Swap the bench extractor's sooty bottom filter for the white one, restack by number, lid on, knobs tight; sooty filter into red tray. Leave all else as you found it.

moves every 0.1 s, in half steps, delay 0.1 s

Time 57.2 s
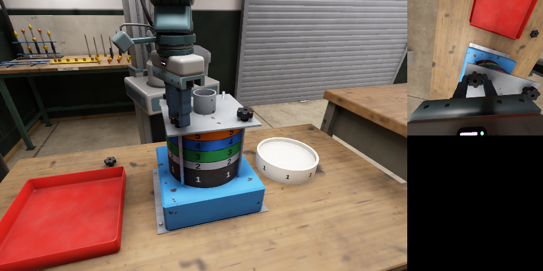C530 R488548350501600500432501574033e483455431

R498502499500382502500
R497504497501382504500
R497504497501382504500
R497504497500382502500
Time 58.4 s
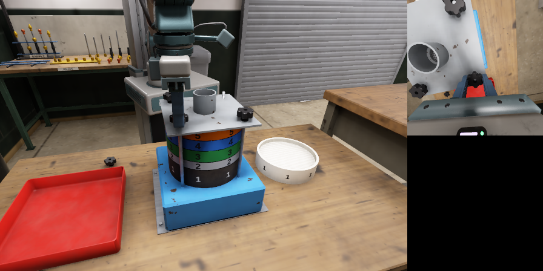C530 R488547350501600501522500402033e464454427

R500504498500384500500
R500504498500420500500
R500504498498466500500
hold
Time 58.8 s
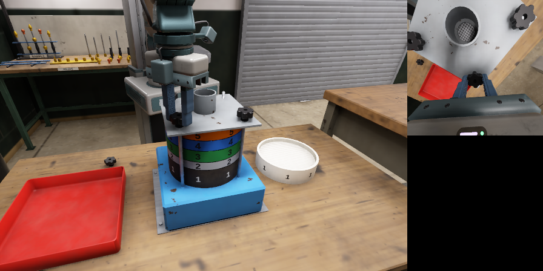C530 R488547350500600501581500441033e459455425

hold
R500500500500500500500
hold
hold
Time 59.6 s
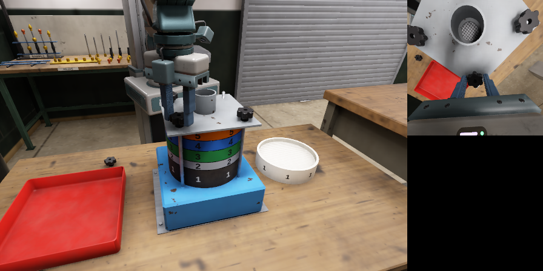C530 R488547350500600500585500448045e458455425

hold
R500500500500502500500
R500502500500532500500
R500504498498578500500
R500502500498608500500
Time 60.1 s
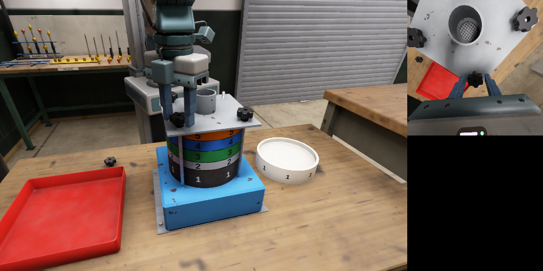C530 R488547350500600500580500440045e459455425

R500500500500616500500
R500500500500618500500
R500500498500618500500
R500498500498618500500
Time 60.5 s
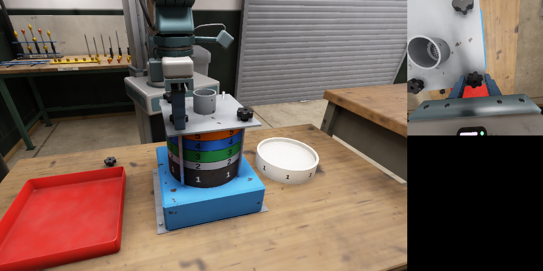C530 R488548350500600500510500401045e465454427

R500498500498618500500
R500500500500618500500
R500502500500618500500
R498500500500618500500
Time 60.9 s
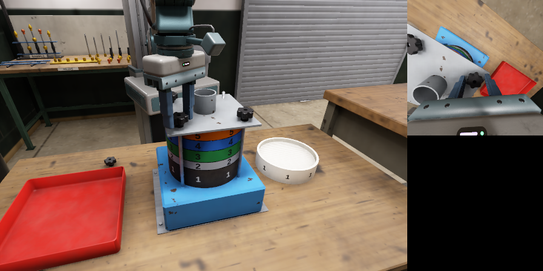C530 R488548350500600499438500421045e471454428

R500498502500616500500
R500500500500616500500
R500500500498618500500
R500500500498618500500
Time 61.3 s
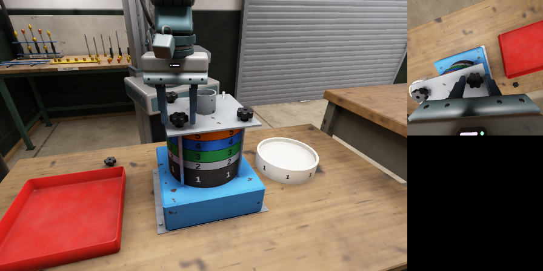C530 R488548350500600500400500507045e477454429

R500500500500618500500
R500500500500618500500
R500500500498616500500
R500498500498616500500
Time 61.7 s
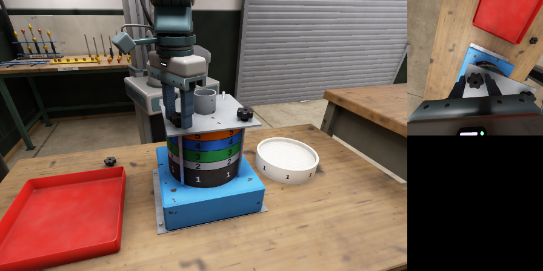C530 R488548350500600501442500581045e484456430

R498500500498618500500
R500500500498618500500
R500500502498618500500
R500498500498618499500
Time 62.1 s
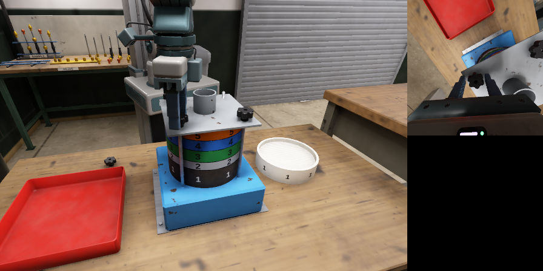C530 R488548350500600500525500597045e490458431

R500500500498616499500
R500500500500586500500
R500500500500540500460
R500500498500510500460
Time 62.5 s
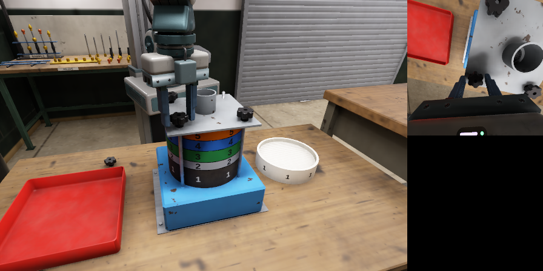C530 R488548350500600500586500551045e497461432

R498500500500500500466
hold
hold
R498500500500470500500
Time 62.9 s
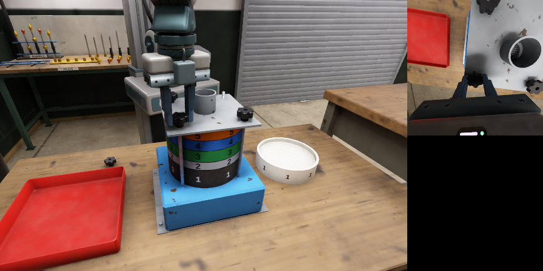C530 R488548350500600500588500547033e497461432

R498500500500422500500
R498500500502392500500
R498500499502384501500
R498500499502382501500
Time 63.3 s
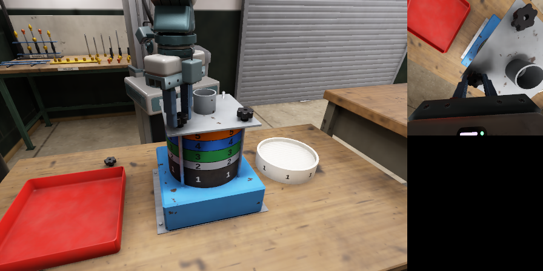C530 R488548350500600500557500582033e493459432

R498500499502382501500
R496500499502382501500
R496500499502382501500
R497502497502382501500
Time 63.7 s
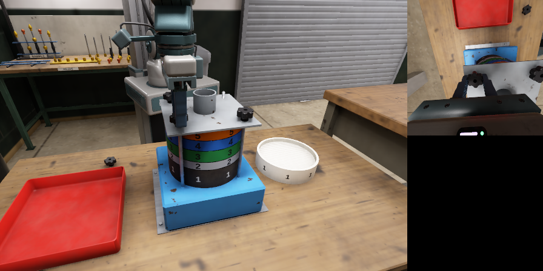C530 R488548350501600499464501593033e486456431

R497502497502382501500
R497502497503382503500
R497502497501382504500
R497502497501382504500
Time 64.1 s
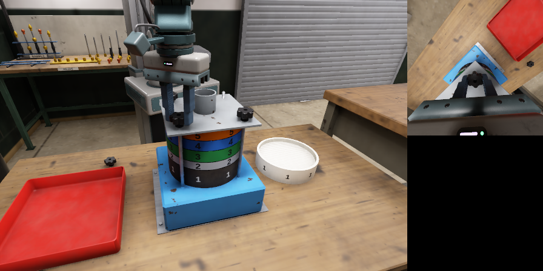C530 R488547350501600500405501532033e479454430

R497502497501380504500
R497502497501380504500
R499502496501382504500
R499502496501382504500
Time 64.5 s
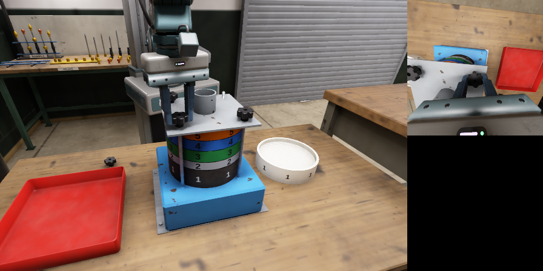C530 R488547350501600500410501457033e472454429

R499502496500382502500
R499502496499382502500
R499502496499382502500
R500502498499382502500
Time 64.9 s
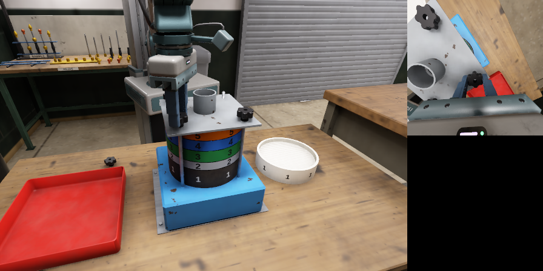C530 R488547350501600501485501401033e466454427

R500502498499382502500
R500502498499382502500
R500502498498382500500
R500502498498412500500
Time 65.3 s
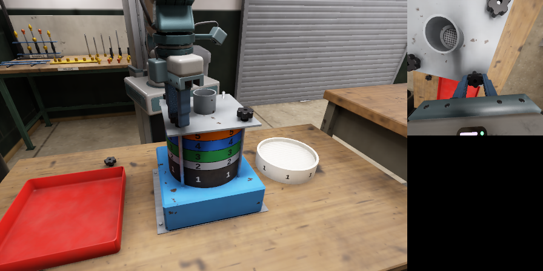C530 R488547350500600501566500425033e460455426

R500502498498458500500
hold
hold
R500500500500500500500
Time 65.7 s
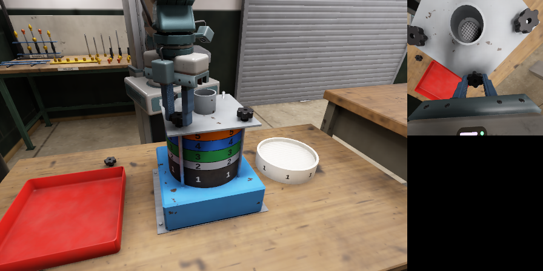C530 R488547350500600501585500448033e457455425

hold
hold
hold
R500500500500500500512
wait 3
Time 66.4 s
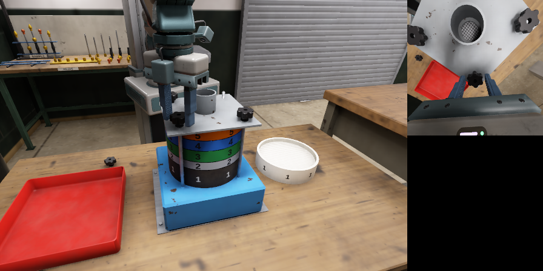C530 R488547350500600501585500448045e457455425

R500500500500506500500
R500502500498546500500
R500502500498590500500
R500500500500612500500
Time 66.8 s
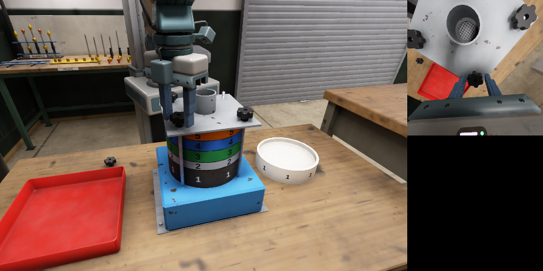C530 R488547350500600501582500443045e458455425

R500500500500616500500
R500500500498618500500
R500500500498618500500
R500498500500618500500
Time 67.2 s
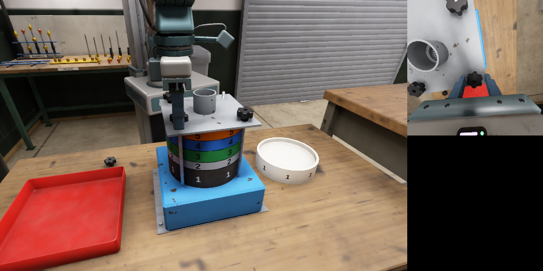C530 R488548350500600500504500400045e465454427

R500500500500618500500
R500500500500618500500
R500500500500618500500
R498500500500618500500
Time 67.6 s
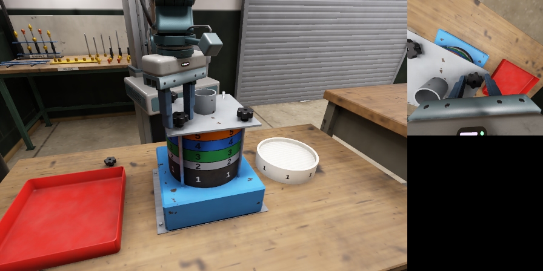C530 R488548350500600500426500433045e471454428

R498500500498616500500
R500500500498616500500
R500500500500618500500
R500500500500618500500
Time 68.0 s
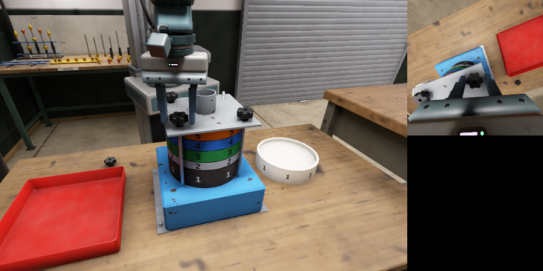C530 R488548350500600500401500514045e477454430

R500498500498618500500
R500498502498618500500
R500500502500616500500
R500500500500616500500
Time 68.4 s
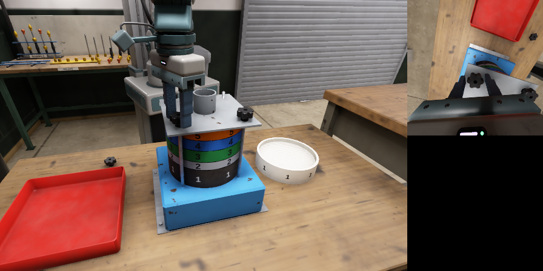C530 R488547350500600500447500585045e483455431

R500500498498618500500
R500500500498618500500
R500500500498618500500
R500498500498618500500
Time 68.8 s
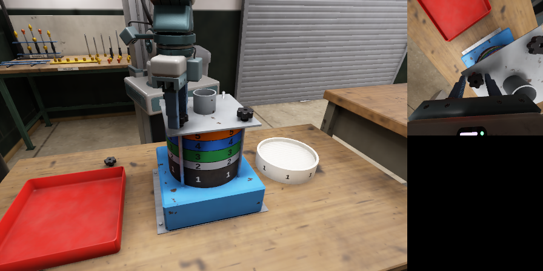C530 R488548350500600500531500595045e490458431

R500500500498612500500
R500500500498572500500
R500500500500528500460
R498500500500506500460
